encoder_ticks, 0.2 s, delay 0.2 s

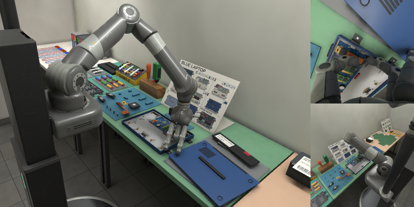R joints -23 60 -54 112 50 56 66, 510 -175 15, -5 -3 -100, -85 -52 6, 17, tips 0 -20 154, 30 124 157, 0 21 160, -30 124 157. Torso joints 784. Base. Camera -225 -868 737, 56 68 -47, 79 -61 5
1781,2729,1434,3327,2611,2686,2795,17,0,-20,154,30,124,157,0,21,160,-30,124,157,784,0,0,2048

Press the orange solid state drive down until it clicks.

1791,2750,1448,3317,2623,2677,2794,22,0,-25,161,30,124,157,0,20,160,-30,125,157,783,0,0,2048
